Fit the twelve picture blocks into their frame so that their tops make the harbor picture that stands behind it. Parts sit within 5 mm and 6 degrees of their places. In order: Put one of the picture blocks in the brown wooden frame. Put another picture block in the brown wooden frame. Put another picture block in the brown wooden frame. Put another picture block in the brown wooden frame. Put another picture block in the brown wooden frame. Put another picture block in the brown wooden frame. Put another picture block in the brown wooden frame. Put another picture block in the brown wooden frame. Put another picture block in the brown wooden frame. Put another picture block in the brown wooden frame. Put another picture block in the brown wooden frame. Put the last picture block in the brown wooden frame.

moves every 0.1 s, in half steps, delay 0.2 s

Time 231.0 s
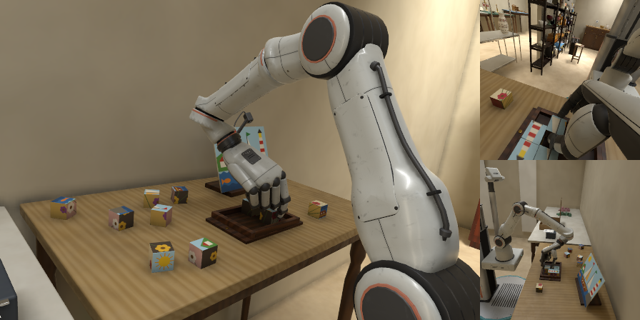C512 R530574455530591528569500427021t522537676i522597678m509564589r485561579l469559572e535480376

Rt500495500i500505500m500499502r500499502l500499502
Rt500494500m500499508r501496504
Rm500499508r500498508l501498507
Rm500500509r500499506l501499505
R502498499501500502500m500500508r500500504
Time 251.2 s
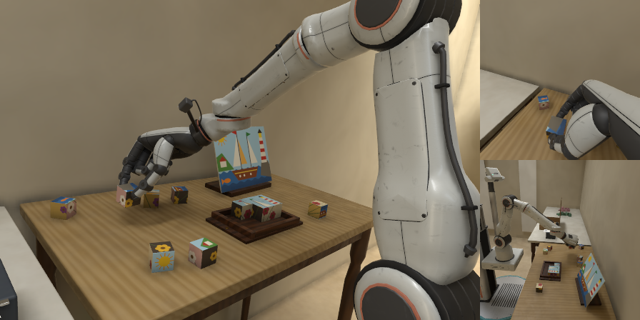C512 R447561438456585471431489571018t521539676i523594678m509562593r486558583l469558575e549470355

R557494529502534506500
R557494526501534504500
R558494525503534503500m500501499r500502499
R559494522503534503500
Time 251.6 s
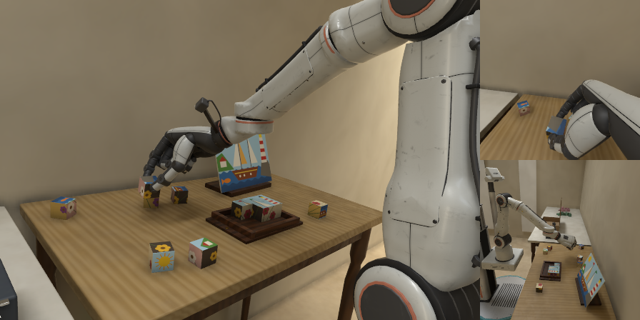C512 R458559445445582484451484586018t521539676i523594678m509563590r486560580l469559573e555468346

R563494521501534502500
R565496520501534502500
R566498519501534502500
R565500517500534500500
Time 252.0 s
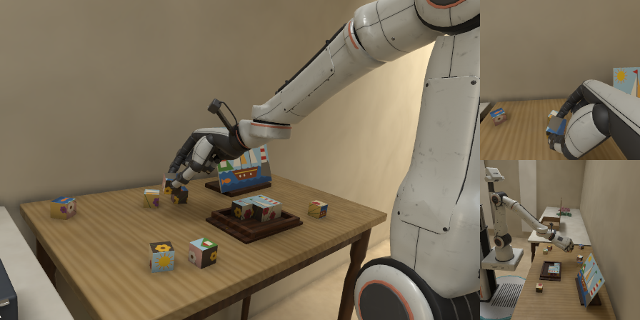C512 R471558451441581500475482595019t521539676i523594678m509564589r486561580l469559573e560467337

R568500515500534500500
R570502513499534498500
R571502512499534498500
R571502512499534498500
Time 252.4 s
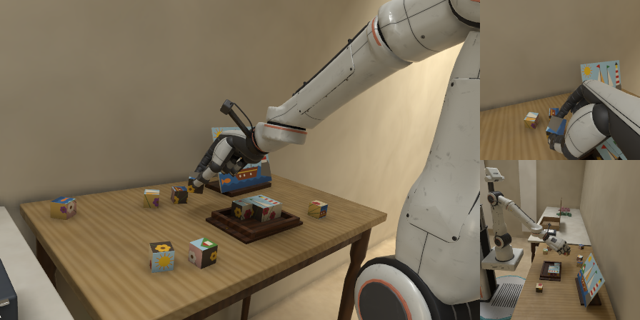C512 R486557456442580515501482598019t521539676i523594678m509564589r486562580l469559573e563467329

R575506507496534498500
R573508505494534499500
R577508503492534499500
R575508501492534499500
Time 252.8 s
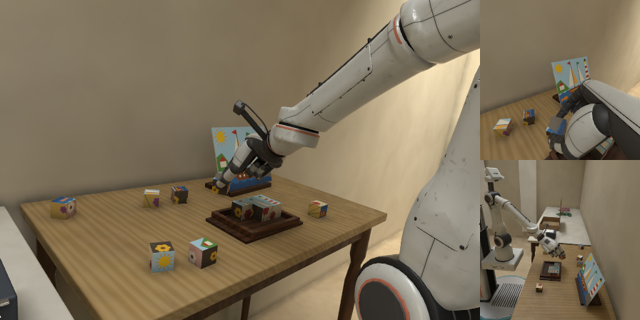C512 R502558458447580528525484595019t521539676i523594678m509564589r486562580l469559573e566468322

R576508498492532499500
R577504500490532500500
R576506498489534499500
R576504495489534499500
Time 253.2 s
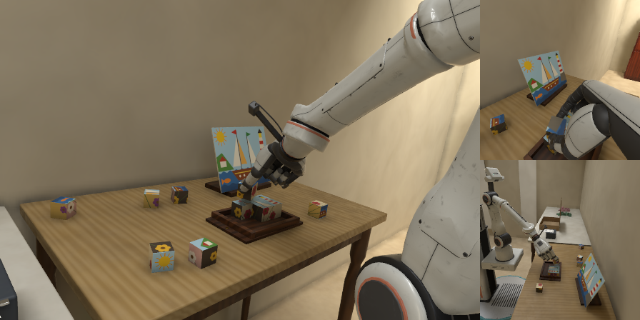C512 R519560458454582535548490587019t521539676i523594678m509564589r486562580l469559573e566470317

R570504495490530500500
R562502494491526502500
R546502496491520502500t503521495
R529500497494514499500
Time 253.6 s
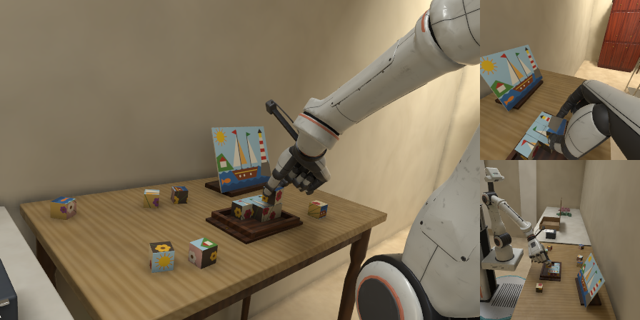C512 R534561457461584538565496576019t521539676i523594678m509564589r486562580l469559573e566470314

R513500500
R503498500499502498500
hold
hold
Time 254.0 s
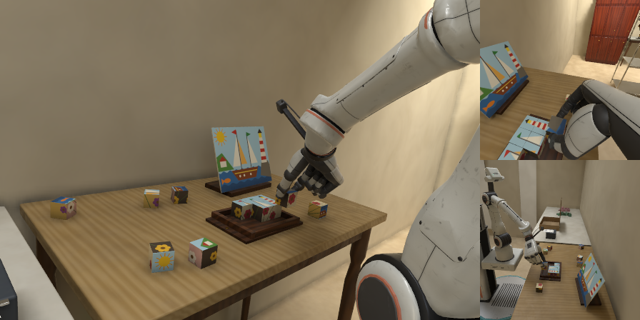C512 R541561457464585539573500568018t522539676i523594678m509564589r486562580l469559573e566470313

hold
hold
R500500503
hold
hold
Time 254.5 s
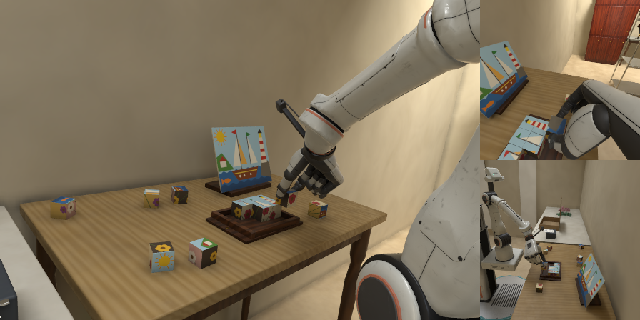C512 R541561457464585539573500568018t522539676i523594678m509564589r486562580l469559573e566470314

hold
R499514498501500502500
R499530498503500503500
R498532504
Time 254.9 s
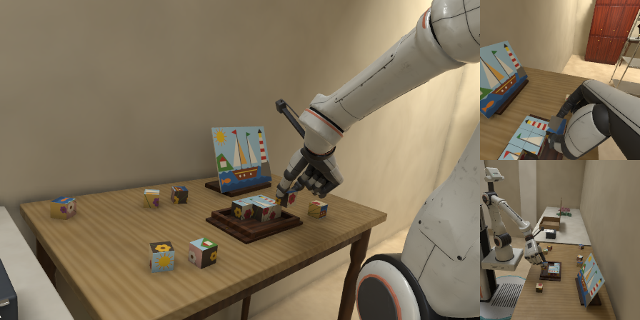C512 R541562457464585539573500568018t522539676i523594678m509564589r486562580l469559573e565470314

R495522507
R493514508
R495512507
R498512504
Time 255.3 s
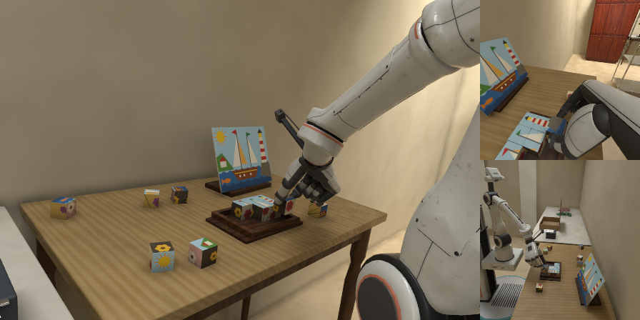C512 R540568458463584539573500568018t522539676i523594678m509564589r486562580l469559573e564469318

R501514502
R504516502
R504518502
R504516502
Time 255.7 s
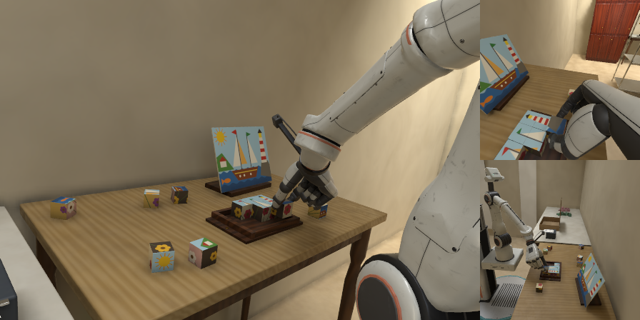C512 R540571459463584539573500568018t522539676i523594678m509564589r486562580l469559573e564468321

R504512502t501515496i501485496
R503508500t500505499i500495499
Rt500499500i500501500
Rt500499500i501501500
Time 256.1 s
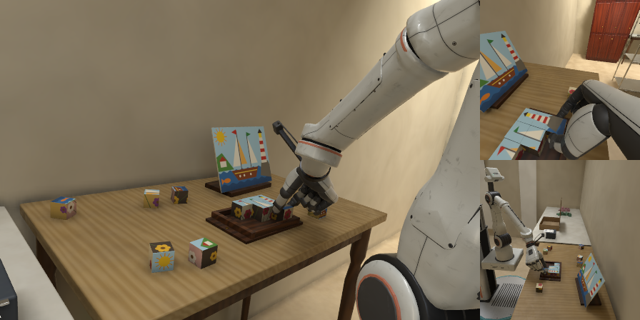C512 R541574459463584539573500568019t522539676i522594678m509564589r486562580l469559573e563468323

R500498500t500499500i501502500
Rt500498500i500502500
Rt500494500i500505500m500499503r500499502l500499502
Ri499504500m500499508r500500505l500500504
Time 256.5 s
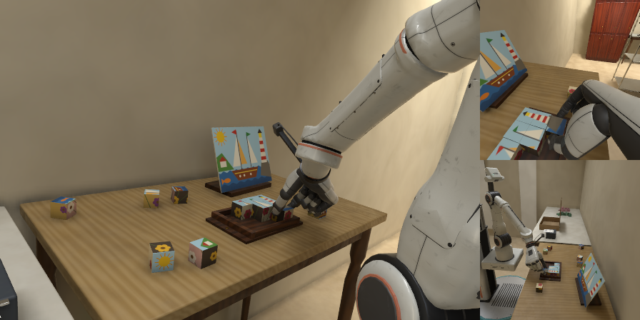C512 R541574459463584539573500568022t522537676i523597678m509564589r486562580l469559573e563468323

Rm500497510r500499506l500499505
Rm500499510r500499504l500499505
Rm500500507r500496506l502497505
Rm500500503r500497505l501498504
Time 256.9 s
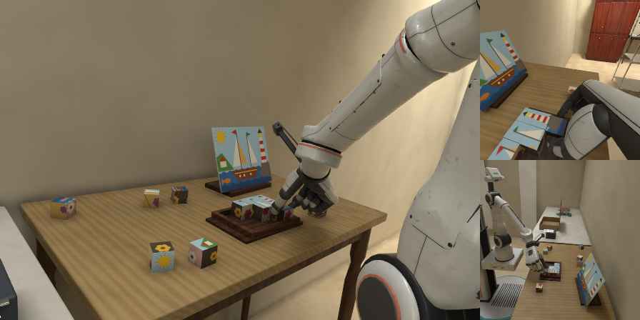C512 R541574459463584540573500568028t522531676i522601678m509561598r486560585l469558577e563468323

Rm499500503r500498505l501498504
Rl500500503
Rr500500503
R500496500
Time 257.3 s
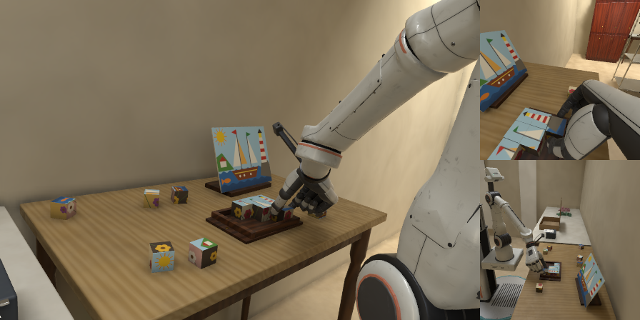C512 R541574459463584540573500568029t522531676i522602678m509561604r486557591l469555582e563468323

R499484498
R496470495499500498500t500497500i500503500l501500500
R485458484496502495500t500494500i500506500
R471452467492504493500
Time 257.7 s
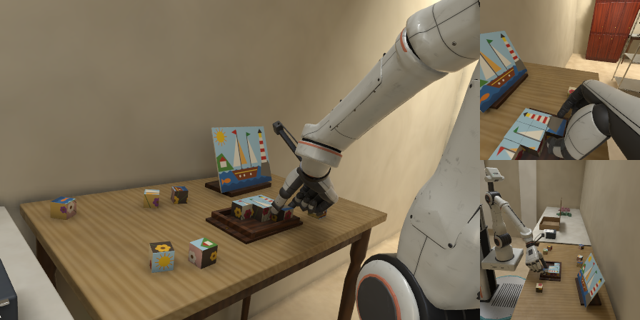C512 R541573459463584540573500568029t522531676i522602678m508561605r486557594l469556584e563468322

R453464448487506490500
R438480432483508485500
R430490423483510485500
R426490418483510488500
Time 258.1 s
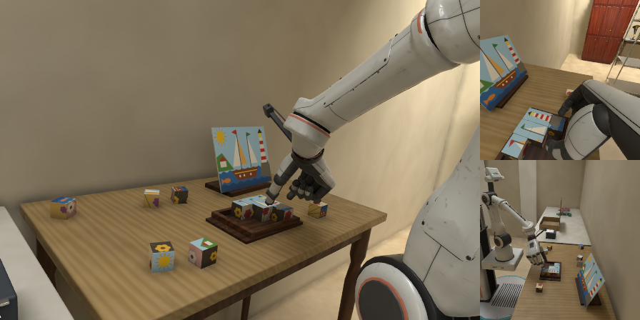C512 R533564450470589536576500565038t522525676i522608678m508562605r486557594l470556584e570470316

R426492418484510493500
R427496415485508494500
R428500414490508498500
R430502416496510501500
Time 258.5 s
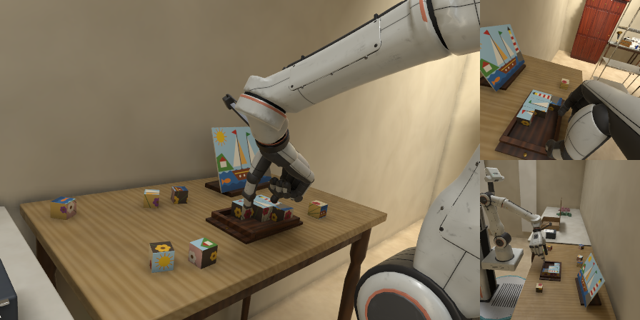C512 R521562435480593530581499558038t522525676i522608678m508562605r486557594l470556584e575470321

R431504414500510503500
R433508413504508505500
R431510411508510509500
R431512411513510513500
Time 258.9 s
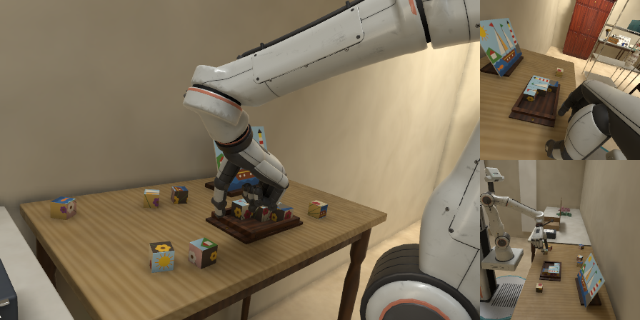C512 R504562414484594531586498551038t522525676i522608678m508562605r486557594l470556584e574468331

R433514410518510513500
R434514409521508514500
R440514420520508512500
R446512430517508512500
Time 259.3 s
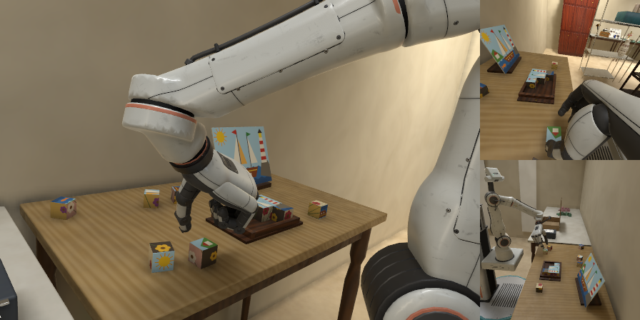C512 R489564395480587544590499543038t522525676i522608678m508562605r486557594l470556584e564467336

R463510450513504510500
R477506472508500507500
R491502489503500503500
hold
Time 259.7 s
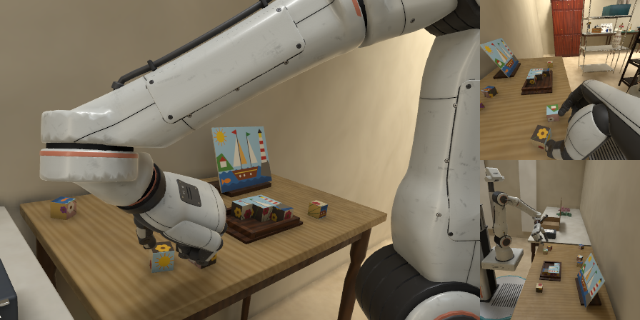C512 R479566382477579557592499539038t522525676i522608678m508562605r486557594l470556584e553467336

hold
R497518515
R490538529498498501500t500503500i500498500
R488544533t500505500i500497500r500500499
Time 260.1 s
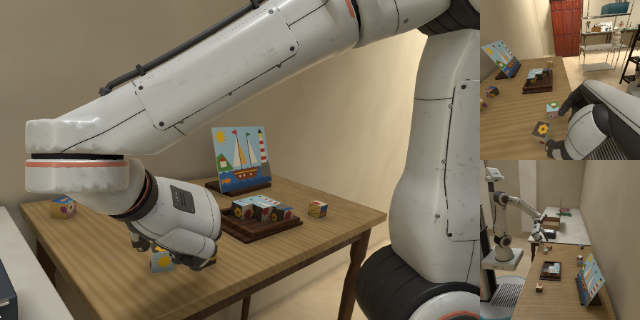C512 R478566382477578557592500538038t522525676i522608678m508562605r486557594l470556584e552467336

R491540530t500510499i500492499m500500497r500501497l500500497
R494532525t500504500i500496500m500500501r499500500l500499500
R494524518t500503500i500496500m500500501r500500501l500500501
R498510510t501510498i501489498m500501498r500500498l500501498
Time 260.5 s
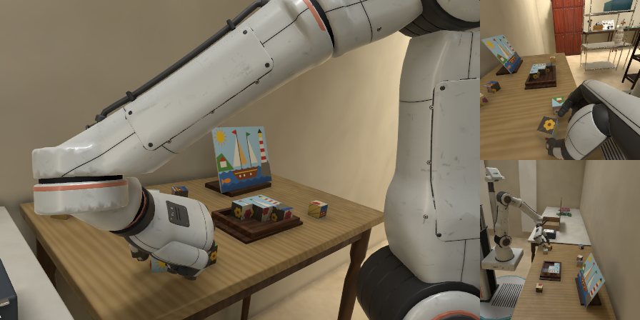C512 R475576389476579557592500539028t522532676i522603678m508561603r486557592l470556583e544468336

Rt500500501i500499500m500501500r500500501l500500501
Rt500496501i499503501m500500502
Rt500498501i499501501m500500502r500500502
Rt500510498i500489498m500500498r500501497l501501498
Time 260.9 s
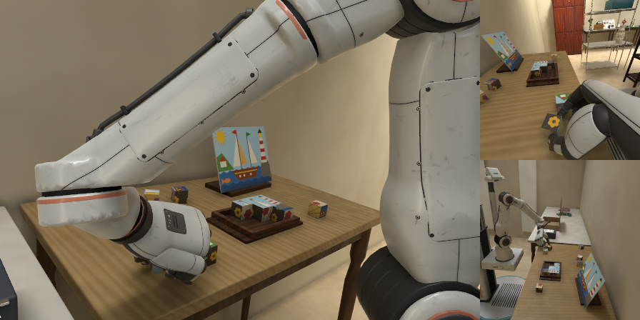C512 R474578390476579557592500539023t522535676i522599677m509562604r486557593l469556584e543469337

Rt500502500i500498500m500500501r500501500l501500500
Rt499503500i499496500m500500501r500500501
Rt500505499i500495499m500501500r500499500l500499500
Rt501515497i502485497m500500496r500500496l500500496
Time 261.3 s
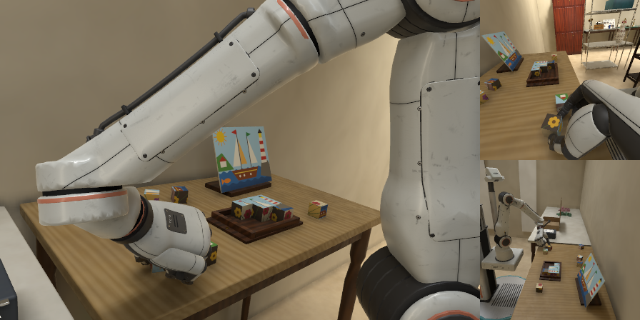C512 R474578390476579557592500539020t522538676i522596677m509561604r486558592l470556584e543469337

R501498502t502521494i503480494m500500495l501501496
R501484502t502520495m500500495r500500496l501501496
R503464503497498500500t502521494i502480494m500500496r500500496l501501496
R506442508495494497500t502521495m500500496r500500496
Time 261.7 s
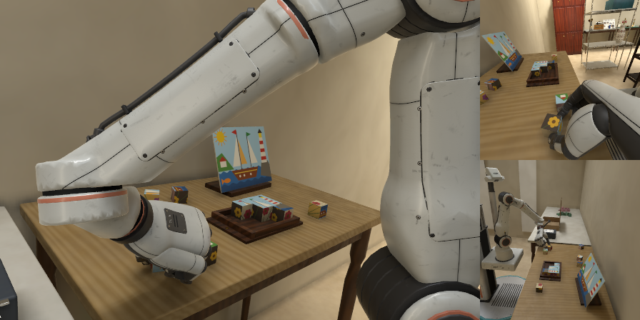C512 R474578390476579557592500539017t522539676i522595677m509562600r486557590l470556581e543469337

R508426517492488496500m500500496r500501496l500501497
R511440527488482494500m500500496r500501496l500501497
R515462534484476490500m500500496r499501496l500501497
R516480536483474488500m500501496r499501497l500501497
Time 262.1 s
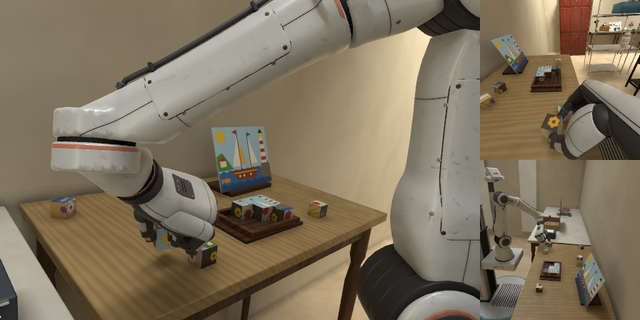C512 R475565392474582550589501545017t522539676i521595677m509562595r486558585l470557576e553467337

R516486536483472488500
R514490537483472485500m500502498r500502498l500501498
R514492537485472484500
R514492537485472484500
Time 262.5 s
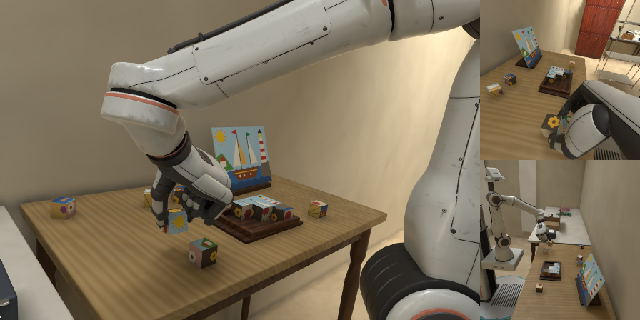C512 R479562400474592530576500565018t522539676i521595677m509563590r486559581l469559573e567467335

R514492537485472484500i503480495m500500499r499502499
R512490537486472483500
R510490535488472482500
R512494534489472480500
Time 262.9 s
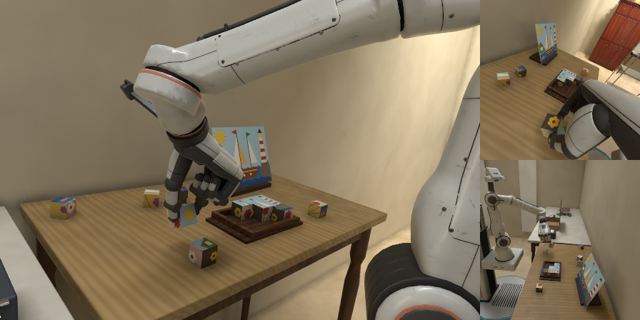C512 R482560406480597515563501578018t522540676i521595678m509564589r486561579l469559572e569468333

R512494534491470479500
R512494534491470479500
R510494535492472478500
R512498534495472478500
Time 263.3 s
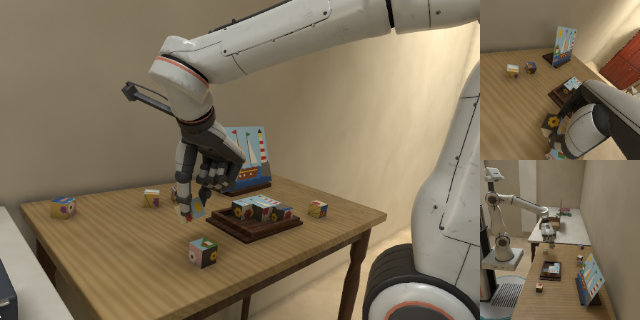C512 R485559413493600503544501590018t522540676i521595678m509564589r485561579l469559572e567467333

R511498532495472478500
R511498532495472478500
R509498531498472478500
R511502530500470477500
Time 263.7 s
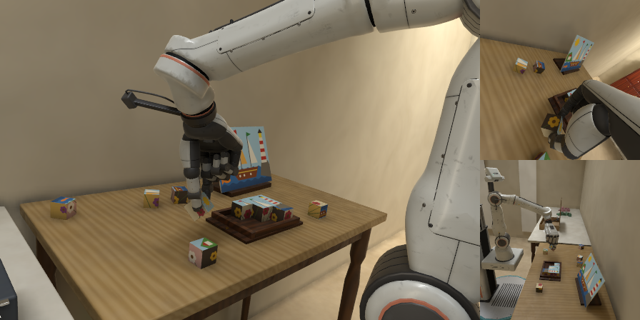C512 R488559421512599497521501598018t522540676i521595678m509564589r485561579l469559572e562467335

R511502530500470477500
R511502530500472477500
R510504528502472478500
R510504528504472479500t501520494
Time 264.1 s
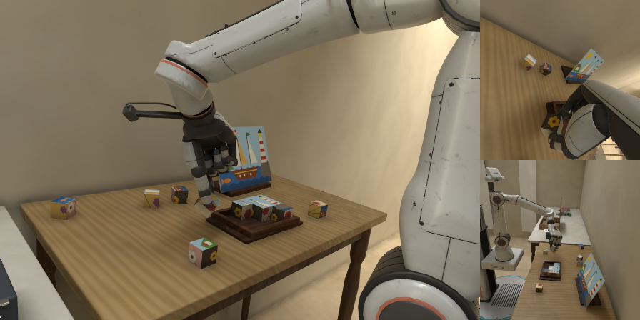C512 R491559427528596499501501600018t522540676i521595678m509564589r485561579l469559572e559467337

R511504527505472478500
R511506527505470478500
R513506526505472478500
R514506527508472478500
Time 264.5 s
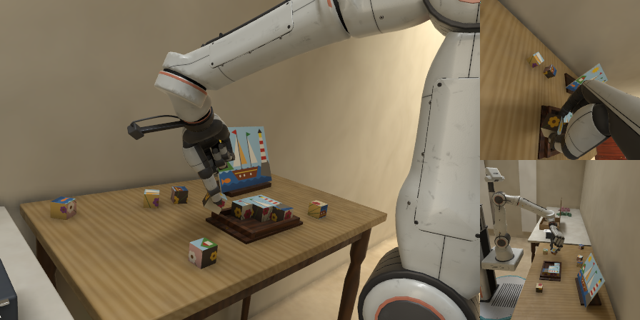C512 R494560434545589510477501597018t521540676i521595678m509564589r485561579l469559572e556467339

R513506526511470478500
R513508526512470480500
R513506526512470480500
R514506524512472480500
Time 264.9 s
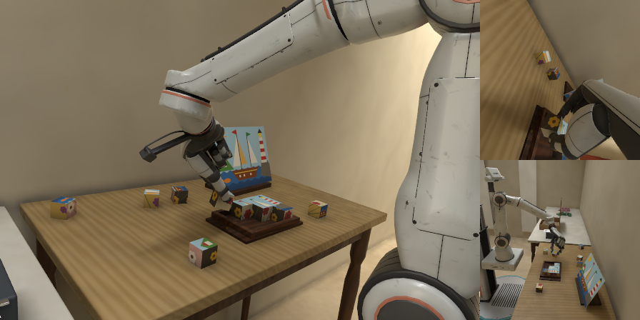C512 R497561440555580524459501591018t521540676i521595678m509564589r485561579l469559572e556467339

R516506523513472482500
R515504522513474484500
R512504518513478487500
R510504512509484492500
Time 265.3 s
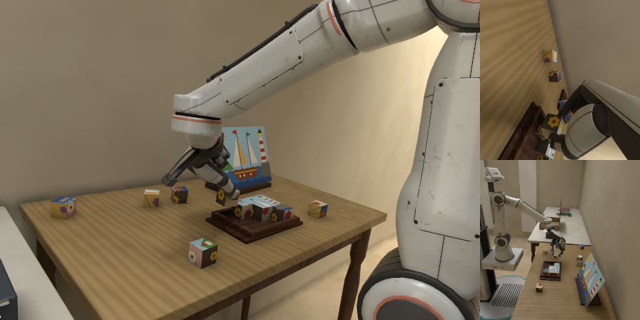C512 R500562447559568543440501580018t521540676i521595678m509564589r485561579l469559572e557467339

R506502508506490495500
R505498503503494497500
R503498500
hold
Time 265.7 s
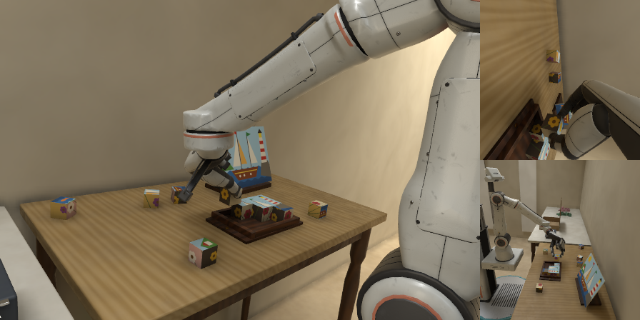C512 R501562450558562554432500573018t521540676i521595678m509564589r485561579l469559572e559467337

R500500500
R500502500
R503516500
R506530501498500501500
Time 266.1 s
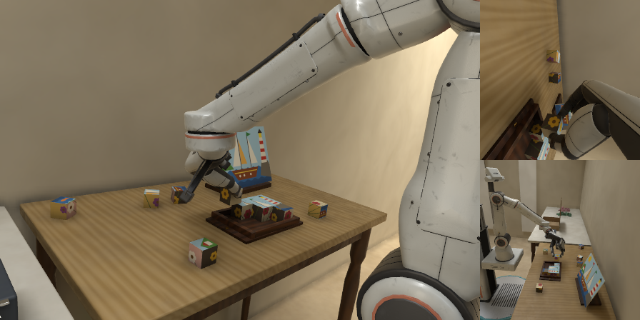C512 R501562450557562554432500573018t521540676i521595678m509564589r485561579l469559572e559467337

R507530505
R508520507
R508514507
R504510505501500502500
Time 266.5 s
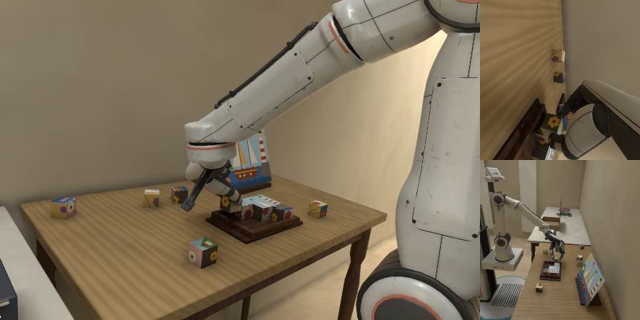C512 R503568451557562553432500573018t521540676i521595678m509564589r485561579l469559572e557467339

R503512503
R501514502
R498518501
R497518503
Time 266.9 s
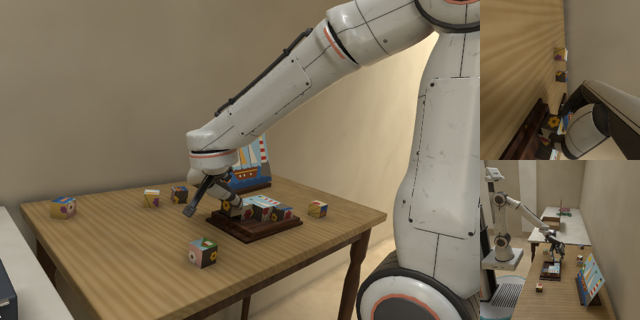C512 R503571452557562554432499573018t521540676i521595678m509564589r485561579l469559572e555467341

R498516504
R500512503t500515496i503484496
R498506501t500505499i501495499
Rt500499500i500501500
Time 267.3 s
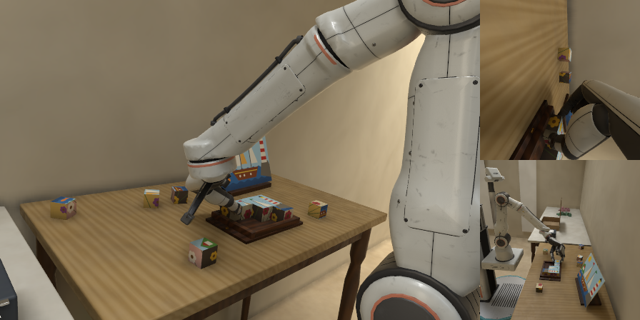C512 R502575452557562554432499573018t521540676i521595678m509564589r485561579l469559572e552468343

Rt501499500i500501500
Rt501499500i500502500
Rt501498500i500502500
Rt501494500i500505500m500499503r500499502l500499502
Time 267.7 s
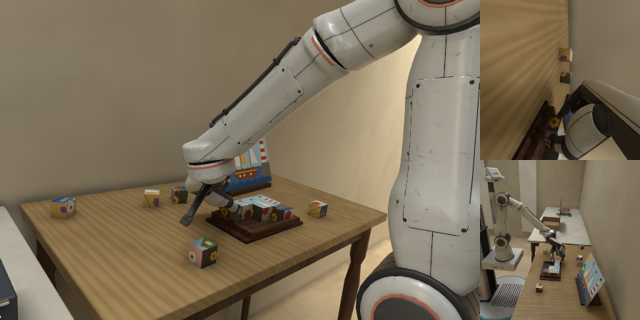C512 R502575452557562554432499573022t521537676i521598678m509564589r485561579l469559572e552468343

Rt500494500m500499508
Rm500499508r500497508l500499506
Rm500500509r500498505l502496506
Rm500500508r501496506l502498507
Rm500500503r501497505l501499506
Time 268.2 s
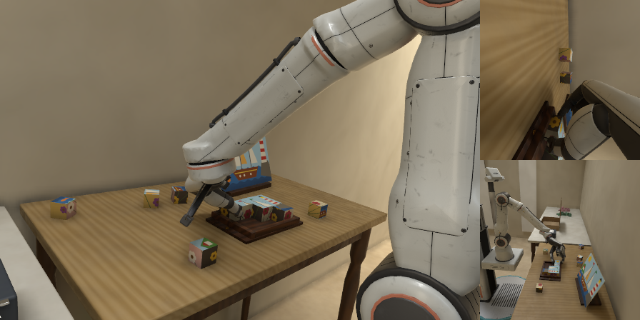C512 R502575452557562554432499573029t521531676i521602678m509563597r485558585l468558577e552468343

Rm500500503
Rm500500503r500500503
Rr500501502l501500501
hold
